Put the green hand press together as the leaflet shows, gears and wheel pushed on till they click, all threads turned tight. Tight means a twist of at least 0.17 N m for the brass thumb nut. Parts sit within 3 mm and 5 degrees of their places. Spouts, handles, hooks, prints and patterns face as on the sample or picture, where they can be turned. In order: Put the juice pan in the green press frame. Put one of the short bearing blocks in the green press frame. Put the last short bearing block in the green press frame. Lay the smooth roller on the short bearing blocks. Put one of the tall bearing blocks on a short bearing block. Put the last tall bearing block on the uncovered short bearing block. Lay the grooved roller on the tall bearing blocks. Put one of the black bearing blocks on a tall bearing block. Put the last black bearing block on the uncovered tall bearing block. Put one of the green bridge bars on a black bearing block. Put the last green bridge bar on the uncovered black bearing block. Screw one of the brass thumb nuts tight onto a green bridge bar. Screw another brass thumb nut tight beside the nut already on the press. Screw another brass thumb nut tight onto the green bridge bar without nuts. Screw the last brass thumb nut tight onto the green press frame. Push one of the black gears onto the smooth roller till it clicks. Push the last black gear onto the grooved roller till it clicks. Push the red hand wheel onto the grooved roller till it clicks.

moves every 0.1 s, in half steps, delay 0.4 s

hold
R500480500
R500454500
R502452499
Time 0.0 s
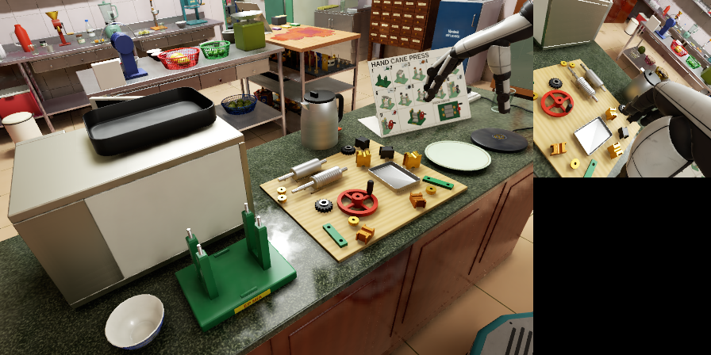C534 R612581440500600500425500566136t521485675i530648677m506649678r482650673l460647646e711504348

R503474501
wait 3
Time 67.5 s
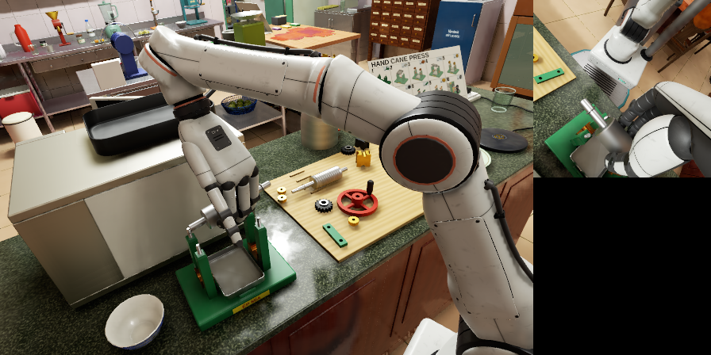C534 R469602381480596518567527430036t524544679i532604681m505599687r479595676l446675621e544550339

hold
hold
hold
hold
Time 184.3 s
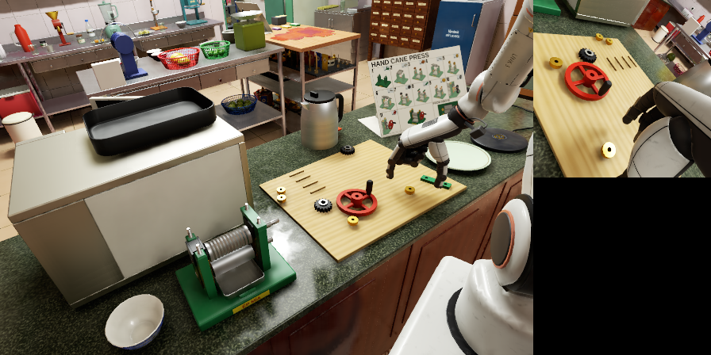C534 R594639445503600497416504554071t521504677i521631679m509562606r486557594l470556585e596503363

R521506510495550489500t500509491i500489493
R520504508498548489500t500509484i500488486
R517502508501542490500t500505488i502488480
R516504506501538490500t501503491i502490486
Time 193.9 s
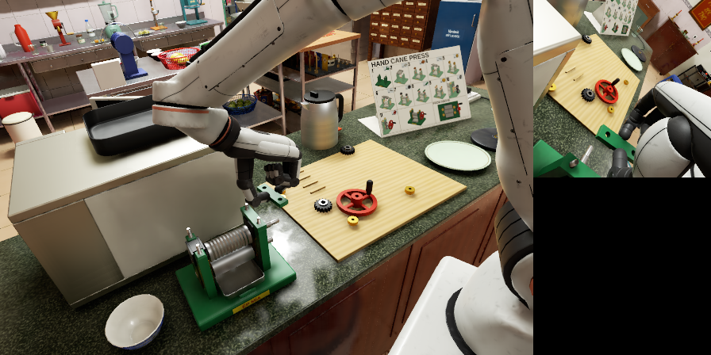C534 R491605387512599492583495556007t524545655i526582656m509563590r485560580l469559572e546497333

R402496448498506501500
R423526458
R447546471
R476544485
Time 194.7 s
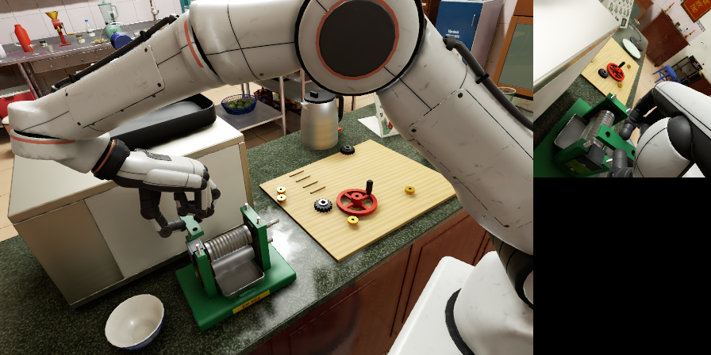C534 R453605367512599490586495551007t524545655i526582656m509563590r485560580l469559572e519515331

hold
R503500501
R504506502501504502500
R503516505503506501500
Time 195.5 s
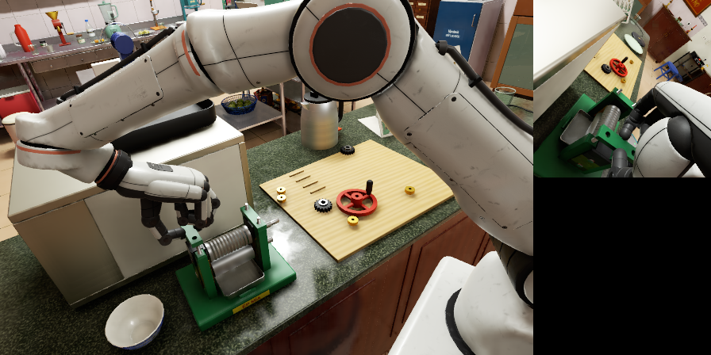C534 R453610368510599491587496548007t524545655i526582656m509563590r485560580l469559572e517517332

R503512501501500502500
R503506501
hold
hold
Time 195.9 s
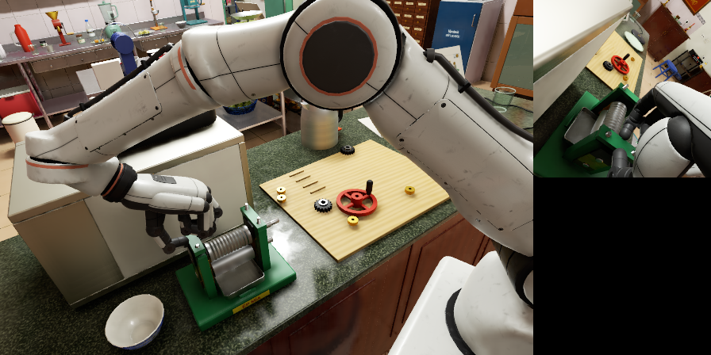C534 R453616368510599491588495548007t524545655i526582656m509563590r485560580l469559572e515518332

hold
Rt502510496m500501499r500501499
hold
R504496502
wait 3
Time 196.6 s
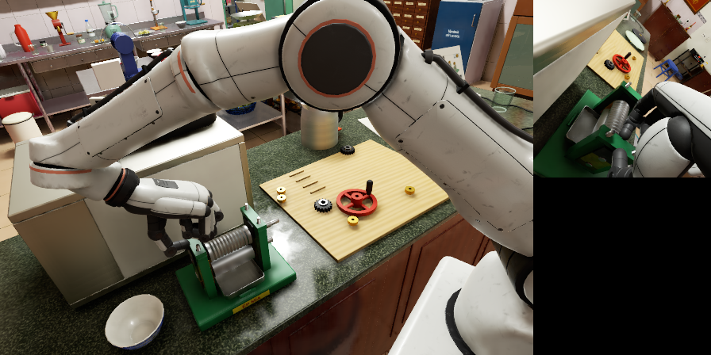C534 R453618368510599491588496548007t524545655i526582656m509564589r486560579l469559572e515519332

R503498501t502507497i501494497
Rt500502499i500498499
Rt500499500i500501500
Rt500498500i500501500
Rt500498500i500502500
Rt500498500i500502500
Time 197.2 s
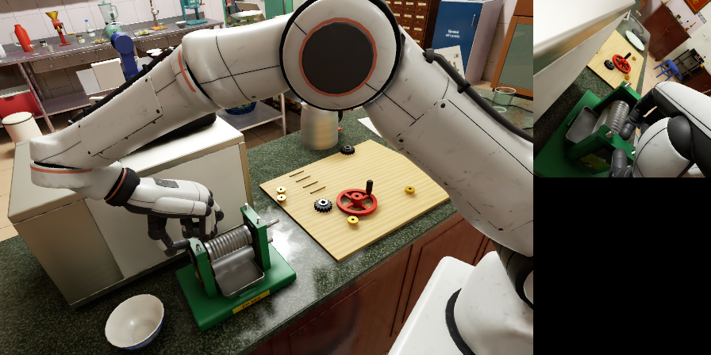C534 R453618368510599491588496548007t524545655i526582656m509564589r486561579l469559572e515518332

Rt500494500i499509500m500499504r500499502l500499502
Rt500496500m500499508r501495505l501496504
Rt500499500m500499508r500498508l500499506
Rm500500509r500499506l501499504
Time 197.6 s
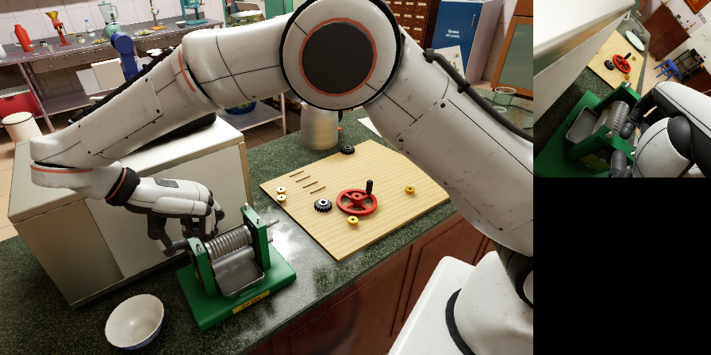C534 R453618368510599491588496548011t524542655i526585657m509564589r486561579l469559572e515518332

Rm500499508r500500504l500501505
Rm500499506r500500503l500501504
Rm500499503r500500503l500500504
Rm500500502r500500503
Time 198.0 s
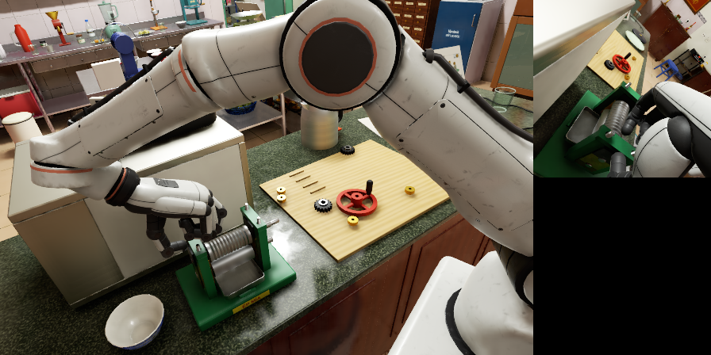C534 R453618368510599491588496548018t524539655i525593657m509563597r486557586l469557577e515518332

Rr500500503
R503490501r500500503l501499501
R503468501
R503448501l501499501
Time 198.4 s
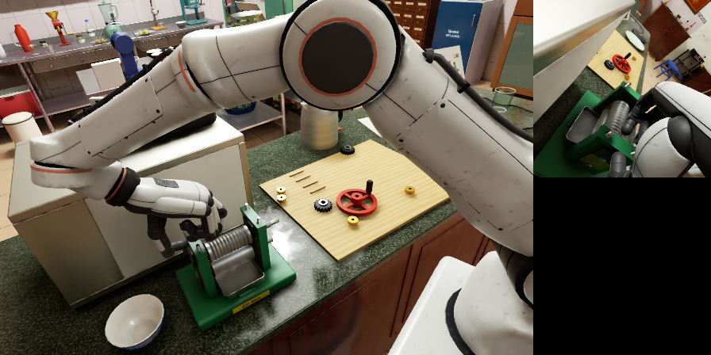C534 R453618368510599491588496548017t524539655i525593657m509562605r486557591l469557583e515518332

R503442501
R503454501
R503474501
hold
hold
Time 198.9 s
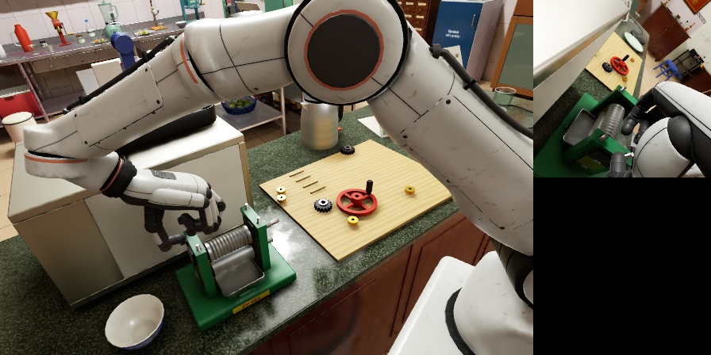C534 R453610368509599491588496548017t524539655i525594657m509562605r486557594l470556584e517516332

hold
hold
Ri499500500
Rt500499503i499503504m500500502
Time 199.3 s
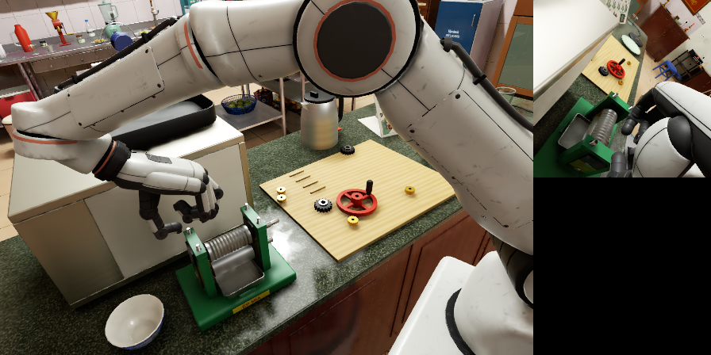C534 R453605368509599491588496548017t524539655i525594657m509562605r486557594l470556584e518515332

Rt500488514i498517516m499500519r499499508l501498504
Rt500469522i500535521m497523552r498503540l502496524
Rt498454516i503541514m497569565r494548574l497520559
Rt499461505i504529503m497580545r494580564l490568562
Rt498479498i506512499m500559515r498577530l488586532
Rt499492498i504507498m500525501r502539505l492561501
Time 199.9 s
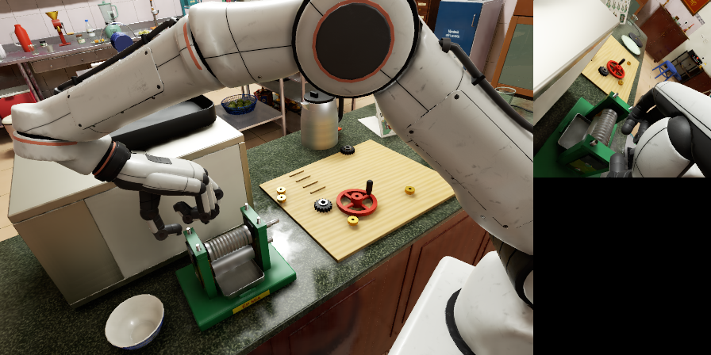C534 R453606368510599491588496548024t524536661i523601665m509561612r486556596l470555585e518515332

Rr502520498l499528491
Rl501512494
hold
R503494501t500508502i500498501m500497500r500497500l500497502
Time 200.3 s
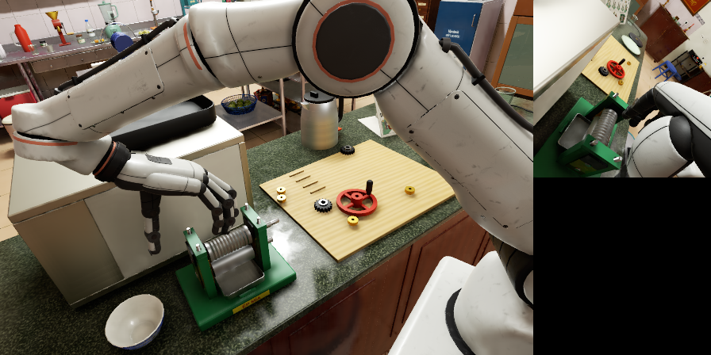C534 R453606368510599491588496548133t523487676i527641679m505641678r480630674l461617656e518515332

R503478501t500513501i500492500m500491499r500490500l500492504
R508460502t499515501i500489500m500489500r500488500l500492504
R528440513t499511499i500490499m500488500r500488500l501494503
R553434529t500511500i500490500m500487501r500488500
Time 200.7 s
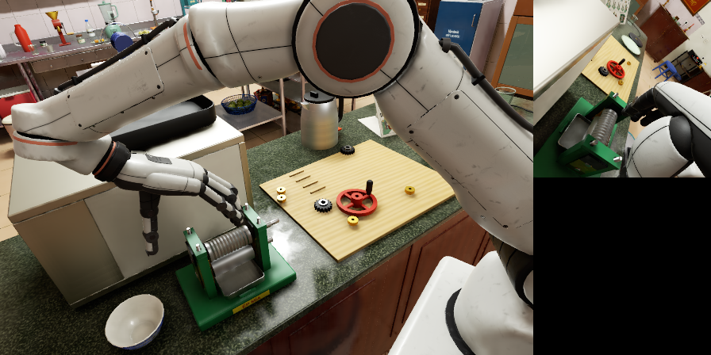C534 R453606368510599491588496548136t522485675i529646678m505649678r482649673l460647646e518515332

R581460545501498502500t500512500i500488500m500488500r500488500l501494503
R598494552503496501500t500514500i501488500m500488500r500488500l500490504
R606518557503496501500t500511500i501488500m500488500r500488500l500491503
R608528557t500510500i500488500m500488500r500488500l500491502
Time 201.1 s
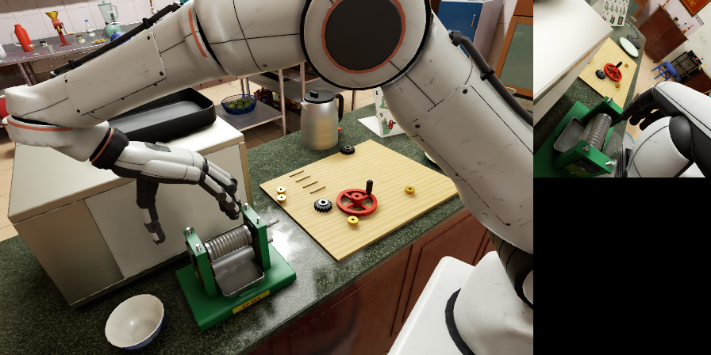C534 R455598369509599492588496548113t521501677i529634678m505637678r482636673l460638651e521512331

R609534559503498501500t500509500i500488500m500488500r500488500l500489500
R609536559503498501500t500508500i500488500m500488500r500488500l500489500
R607536556503498501500t500508500i500488500m500488500r500488500l500490500
R607536556503498501500t500509500i500488500m500487500r500488500l500489500
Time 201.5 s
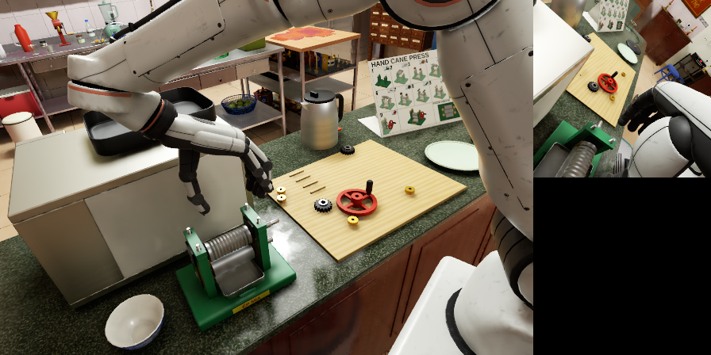C534 R474595380508599493587497550081t521517677i530619678m506620678r482619673l461627655e537501332

R606536557504498499500t500509500i500495500m500494500r500495500l500489500
R607538558504496499500t500508500i500496500m500495500r500496500l500490500
R606536557t500502499i500497499m500498499l500493500
R606536557504498499500t500501500i500498500m500498500l500499500
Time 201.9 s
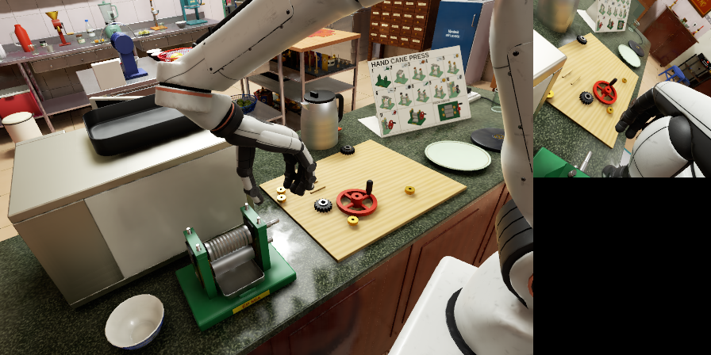C534 R500604394506600493586499552051t521529677i530600678m506602678r482601673l461612655e554494332

R607538558504498499500t500502500i500499500m500499500l500498500
R606536557504498499500t501509498i500496499m500498499
R606536557506498501500t500501500i500499500m500499500
R607536558506496501500i500502500
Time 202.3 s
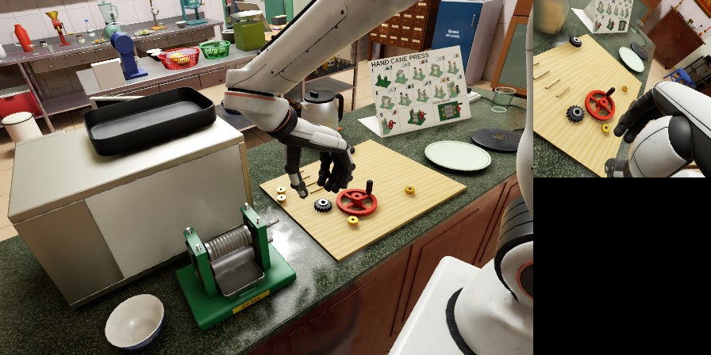C534 R519611404505600495584499554037t521537676i530595678m506596678r482596673l461600655e561493332

R603536556i500503501m500501501
R606538557504498499500
R606538557504498499500
R604536555504498499500
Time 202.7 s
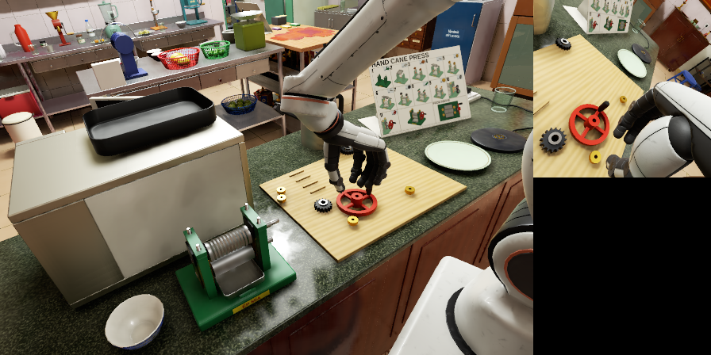C534 R542619417503600496583500555030t522542675i530592677m506594677r482595673l461598655e567492334

R606538557504498499500
R600536556506498498500
R591536550506498498500
R573534540
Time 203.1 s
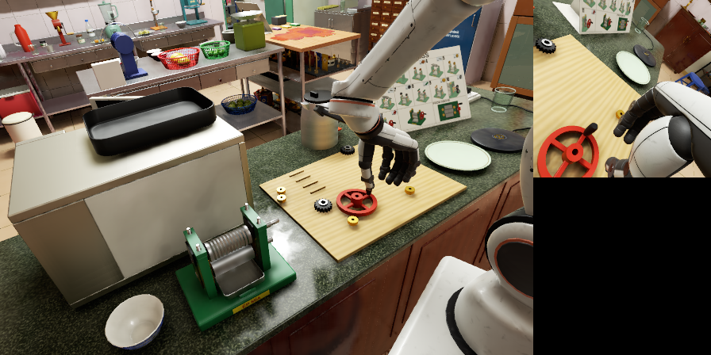C534 R567628431501600497582501558035t521538676i530595678m506595678r482595673l461598655e571493341

R547530526503500498500
R524524515503500498500
R509512506
R503502501
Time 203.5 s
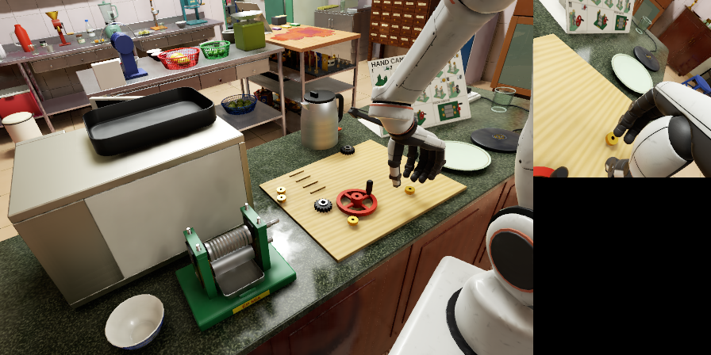C534 R586635441500600498580501559035t521538676i530595678m506595678r482595673l461598655e574495349

hold
hold
hold
hold
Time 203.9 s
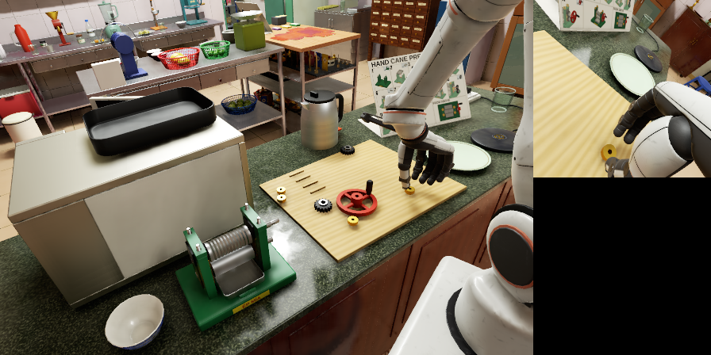C534 R592641445500600499580500560035t521538676i530595678m506595678r482595673l461598655e575497355

R499500498
R498500497
hold
hold
R500502500
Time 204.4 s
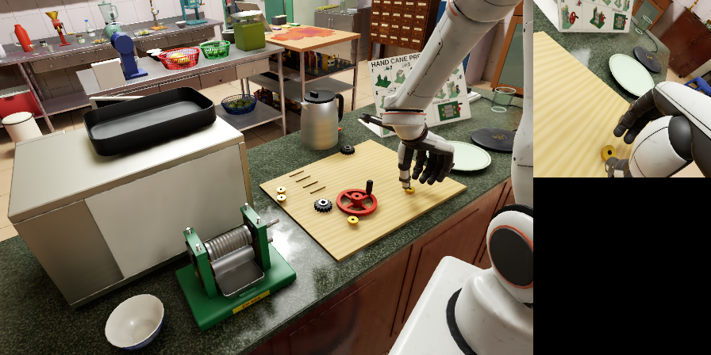C534 R593640445501600500580499560035t521538676i530595678m506595678r482595673l461598655e575497355

R498514501
R498526504501498502500
R498532504
R498530501
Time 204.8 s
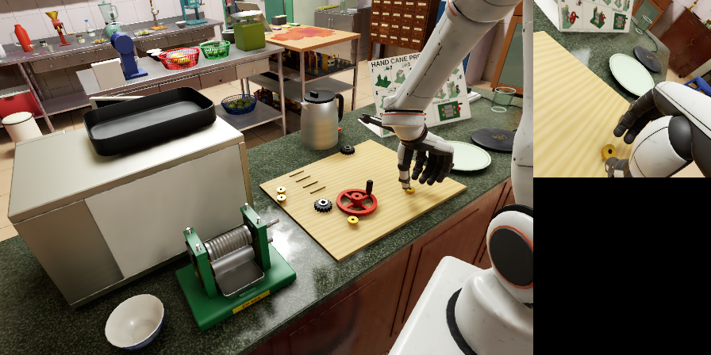C534 R592641444501600500580499559035t521538676i530595678m506595678r482595673l461598655e575497355

R499518498
hold
hold
Rt500502500i500497500m500496500r500497500l500497500
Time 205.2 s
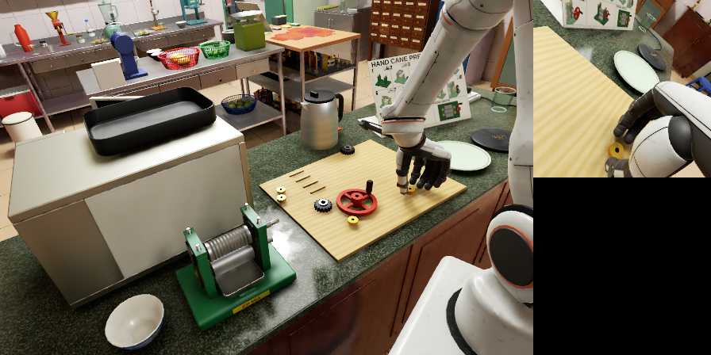C534 R592646445500600500580500560035t521538676i530595678m506595678r482595673l461598655e575499359

Rt500505500i500494500m500494500r500495500l500494500
Rm500494500r500495500l500494500
Rt500504500i500494499m500494499r500495500l500494500
Rt500504500i500494500m500494500r500495500l500494500
Rt500504500i500495500m500495500r500495500l500494500
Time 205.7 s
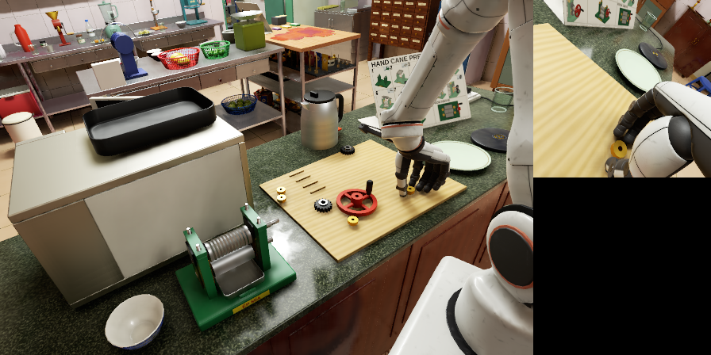C534 R592648445500600501580500560032t521539676i530593678m506592678r482594673l461596655e575500361

Rt500499500i500495500m500501500r500495500l500494500
Rt500503499i500499499m500499499r500493500l500495500
Rt500507498i500498499m500497499
Rt501510498i500498499
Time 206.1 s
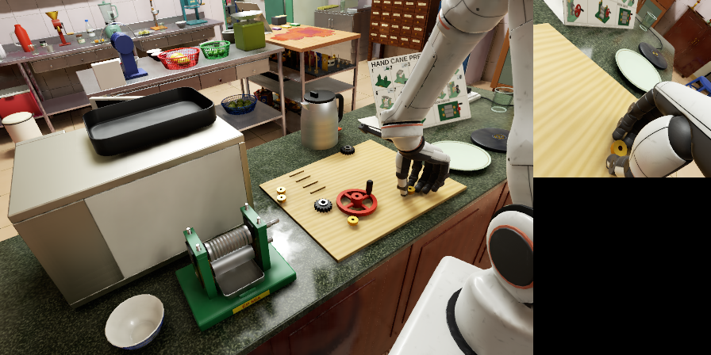C534 R592648445500600501580500560022t522543677i530586678m506586678r482588673l460589655e575500361

Rt500507498
Rt500507498i499497499
hold
Ri500496499
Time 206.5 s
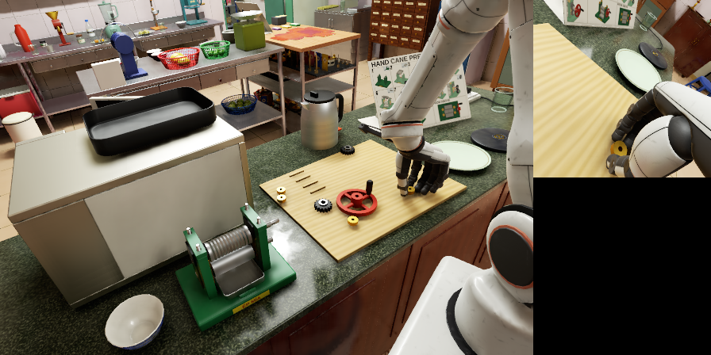C534 R592648445500600501580500560020t522544677i530584678m506585678r482580673l460582655e575500361

hold
R502496499m500496498
R502482499
R495462496
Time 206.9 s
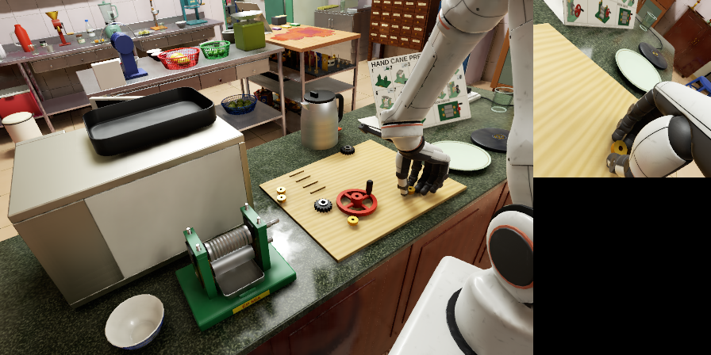C534 R592648445500600501580500560019t522545676i529585678m505585679r482579673l460582655e575500361

R474438486500498500500
R447424475500494500500t500508499
R419430463500492500500t500509498i499496499
R398444453498490501500t500510498
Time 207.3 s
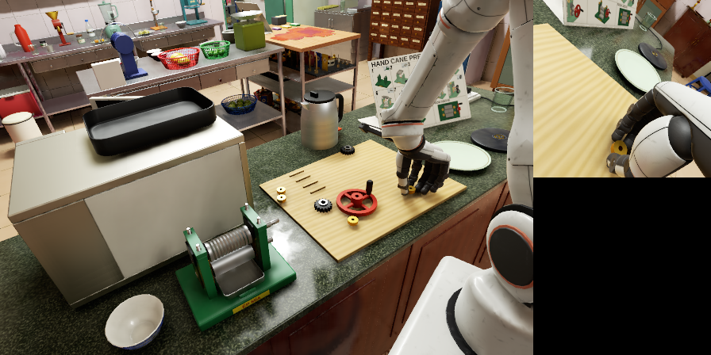C534 R592646445500600501580500560018t522545676i530584678m505585678r482579673l460582655e575499358

R392460447498488501500
R387462446498486501500i500495498
R389468447497488502500m501495498
R388468448497488502500
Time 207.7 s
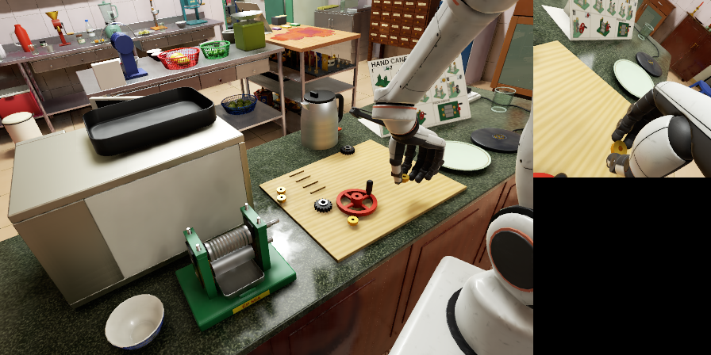C534 R581632441500600502578499563018t522545677i530584678m505585678r482579673l460582655e573494345

R388470448497488502500
R388468448495486503500
R387468446495486503500
R387468446498488504500
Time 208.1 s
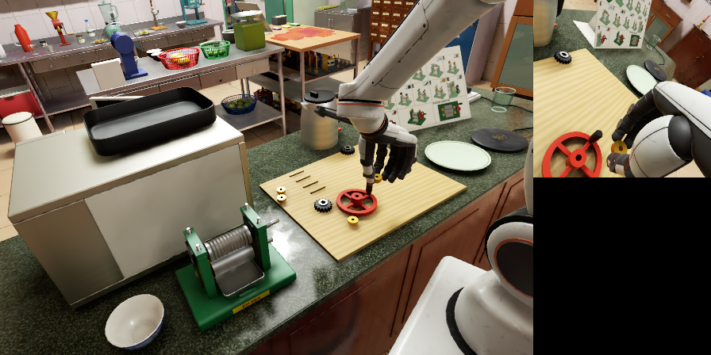C534 R558624429501600502572498569018t522545677i530584678m505585678r482579673l460582655e571491334

R388468448498488504500
R388466448497486502500
R388468448497488502500
R386468449497488502500
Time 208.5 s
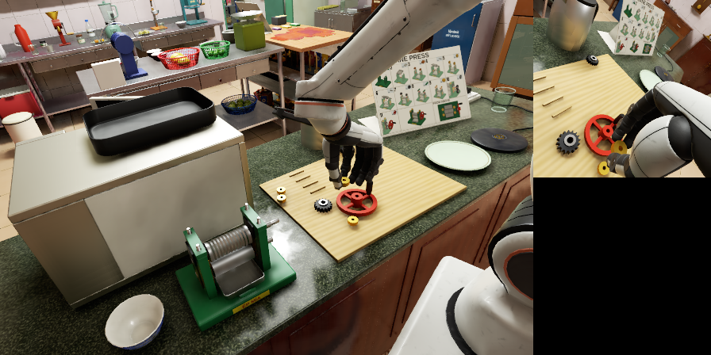C534 R534617418501600501566498575018t522545677i530584678m506585678r482579673l460582655e570491329

R385468447497486502500
R391468448497488502500
R400474452498488504500
R413482460498490504500
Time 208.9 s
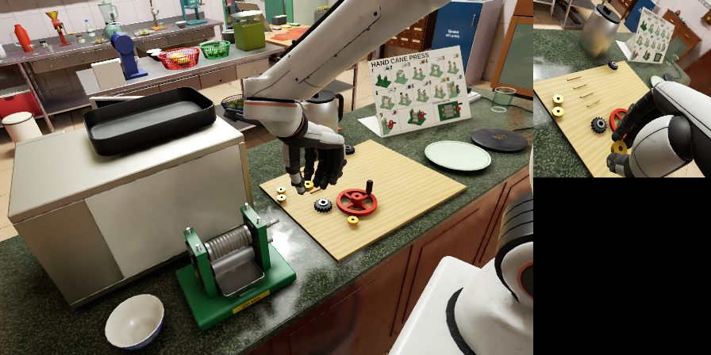C534 R510610407501600502560498580018t522545677i530584678m506585678r482579673l460582655e566491328

R438494472499492503500
R466506485498496501500
R489506495
hold
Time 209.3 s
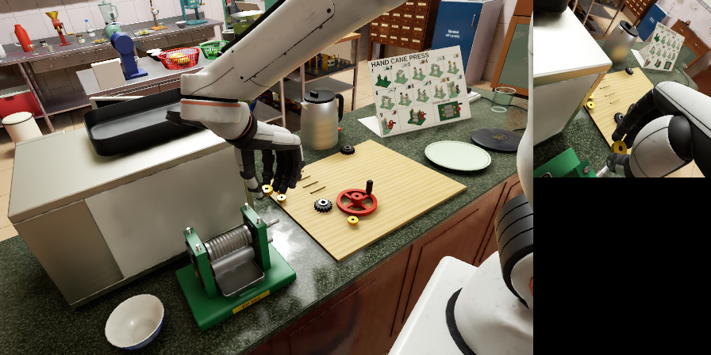C534 R486604396501600501552499585018t522545677i530584678m506585678r482579673l460582655e557493328

hold
hold
hold
hold
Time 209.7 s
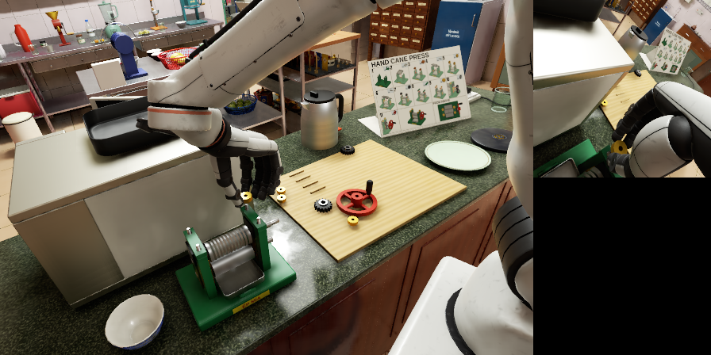C534 R477604392501600501550499587018t522545677i530584678m506585678r482579673l460582655e552494328

hold
R503498501
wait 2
R503498501
hold
R503500501
R501502502
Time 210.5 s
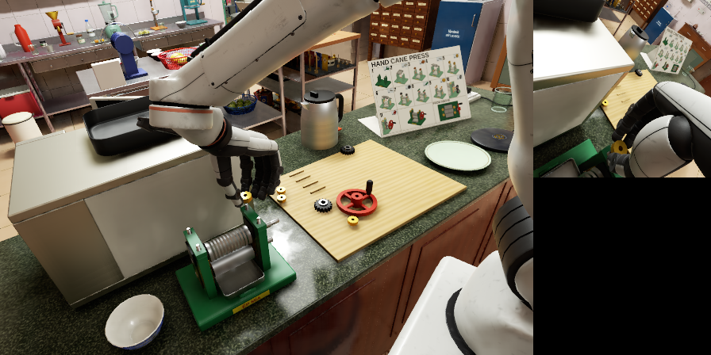C534 R477604392500600500549500587018t522545677i530584678m506585678r482579673l460582655e552494328

R500506500501500497500
R500512500
R500516500501498497500
R501514502
R502510499
R502506499
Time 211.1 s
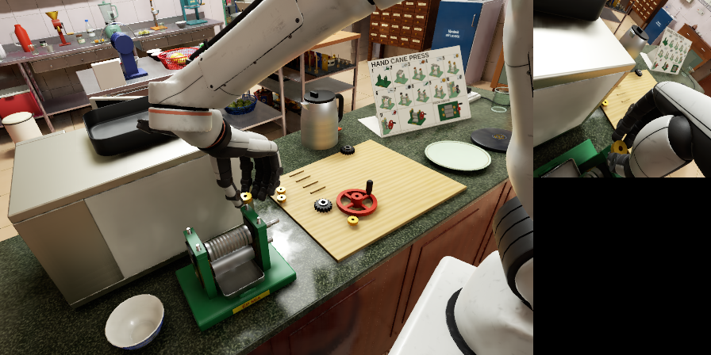C534 R477605392501600500550499587018t522545677i530584678m506585678r482579673l460582655e551495329

R503502501i500497499
hold
hold
R504500499t500505499i500498500m500497499
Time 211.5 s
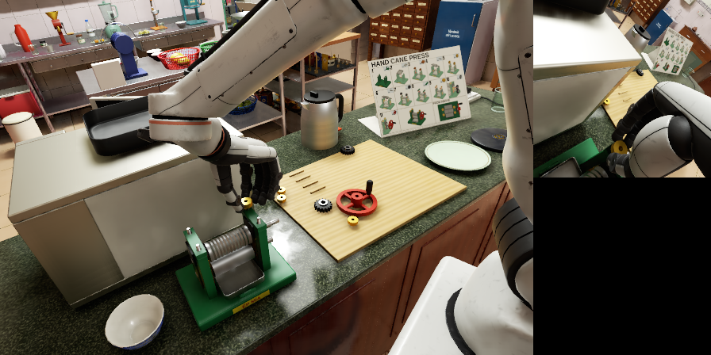C534 R477608392502600501549499587018t521545677i530584678m506585678r482579673l460582655e549495329

R504500502t500499500i499500500m500499500
R493500522i500501500m500501500r500501500l500501500
R478500536500502500500t500499500i500502500m500502500r500502500l500502500
R472500512t500500499i500503500m500503500r500503500l500503500
R479500476t500499500i500503500m500504500r500504500l500504500
R508498466t500499500i500503500m500504500r500509500l500509500
R537498473r500506499
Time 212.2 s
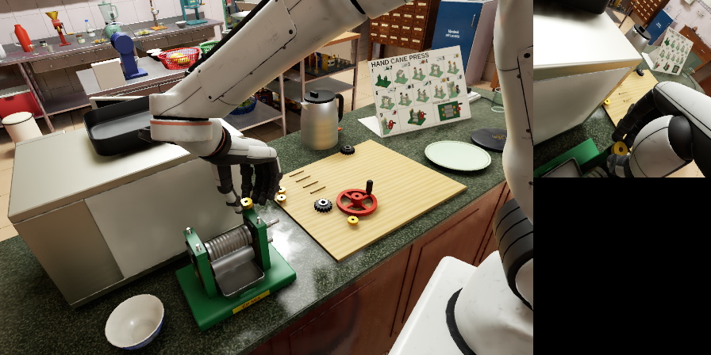C534 R476609394502600501549499587021t521542677i530584678m506585678r482579673l460582655e548496330

R549498469498500501500i500502500m500497498r500505499
R546498472i500501500r500502500
R541498497
R525498527i499494499r500499500
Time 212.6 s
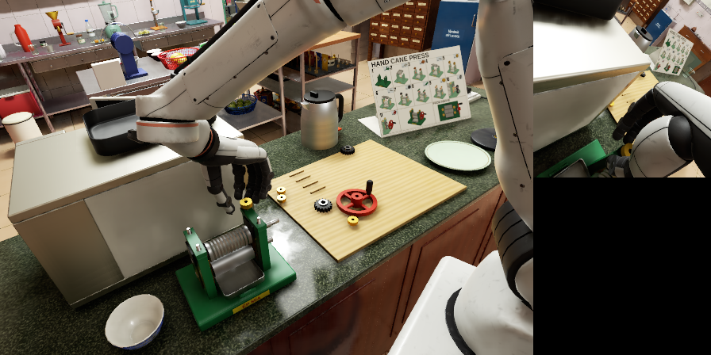C534 R473609393502600501549498587028t521541677i530588678m506594679r482587673l460588655e546497330

R480500549r500501500l500502500
R439502546i499500500r500501500
R437502514i500501500l501501500
R462502480t506509498
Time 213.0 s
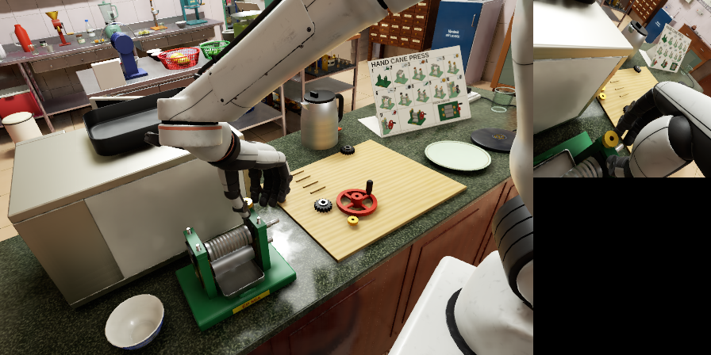C534 R482609389501600501549499587028t521542677i530592678m506591677r482591673l460593655e553494327

R505498465t501503499r500499500
R538496474
R549498472t499499500
R544498473m500496499
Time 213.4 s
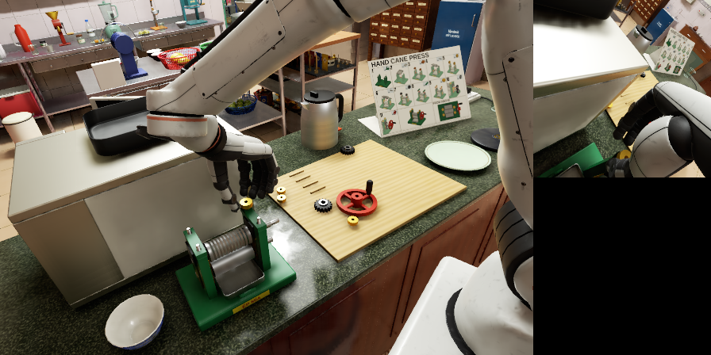C534 R473609396502600500549499587029t520540677i529590678m506591677r482592673l461594655e545497331

R540498495m500499500
R527498525i500495499
R495500532t500500501
R467500522i500500501
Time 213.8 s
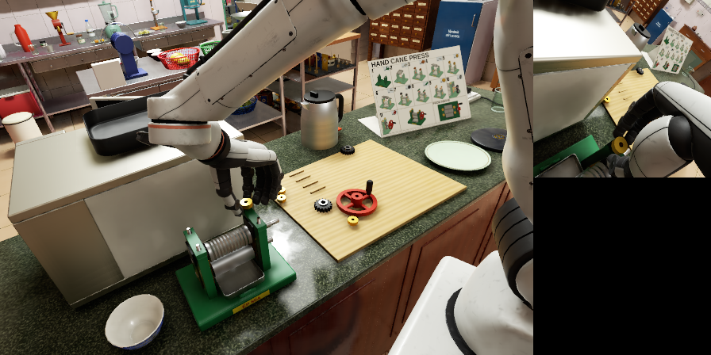C534 R477609390502600501549499587028t522543676i530593678m506591678r482591673l461594655e550495329

R455500526i500501500
R459500532t504504499
R467500508t504506499
R477498472
